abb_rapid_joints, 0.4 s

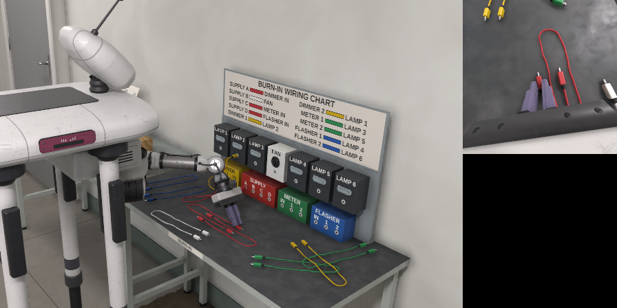R joints -71 81 95 115 -107 -66 50, 669 -33 23, 0 -58 -82, -100 -1 1, 10. Torso joints 592. Camera -460 -1277 922, 62 70 -35, 76 -65 4
MoveAbsJ [-70.9,81.1,94.6,115.3,-106.6,-65.8,50.3], vmax, fine, tool0;
g_MoveTo 9.7;
Set_torso [591.6];

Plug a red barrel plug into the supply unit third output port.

MoveAbsJ [-73.1,85.8,89.6,119.4,-107.8,-63.9,38.2], vmax, fine, tool0;
g_MoveTo 0.0;
